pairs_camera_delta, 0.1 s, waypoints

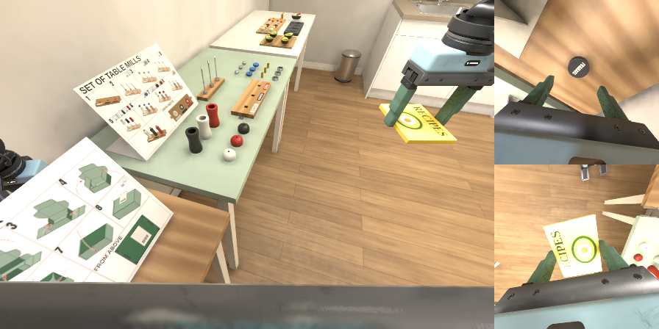R 305 -83 379, 0 68 73, -100 0 0, 79. L -547 78 585, -4 54 84, -98 14 -13, 82. Base. Head 1 47. Camera 1435, 0 -68 -74

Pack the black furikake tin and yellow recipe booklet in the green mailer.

R: position x=+0 y=+1 z=+1 rotation rx=+0.4 ry=-0.2 rz=+0.0 grip=-4 | L: position x=+0 y=+27 z=+29 rotation rx=-0.3 ry=+0.5 rz=+0.1 | base forward=+0 left=+0 turn_left=-0.1 | head pan=+0.9 tilt=+0.5
